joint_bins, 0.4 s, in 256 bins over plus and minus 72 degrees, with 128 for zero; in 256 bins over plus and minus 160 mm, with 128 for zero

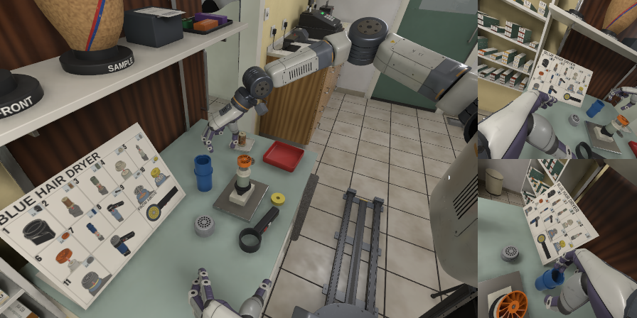R joints 104 28 -119 78 103 -34 6, 677 -90 212, 1 0 -100, 76 65 1, 54, tips 15 13 124, 23 82 125, 7 82 125, -10 41 66, -21 39 60. L joints -13 27 28 131 68 -65 44, 449 275 234, 30 -82 -49, -94 -34 0, 96, tips 15 12 123, 21 -106 124, 4 -106 125, -13 -107 122, -28 -104 102. Torso joints 798. Base. Camera 364 458 688, 32 -70 -64, -90 -44 3

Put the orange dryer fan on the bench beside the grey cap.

138 139 122 157 106 130 156 155 128 128 128 128 128 128 128 128 128 128 128 128 128 128 128 128 128 128 128 128 128 128 255 128 128 128 128 128 128 128 128 128 128 128 128 128 128 128 129 128 128 128
